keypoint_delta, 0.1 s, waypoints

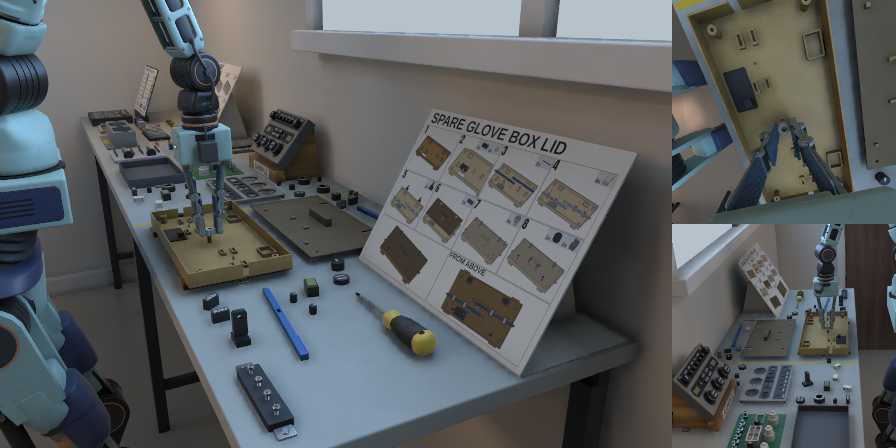R -245 366 1057, 0 100 0, 90 0 43, 20. Base. Camera 422, 0 33 94, 100 1 0

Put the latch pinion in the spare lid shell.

R497503502518499509482499492 B500500500
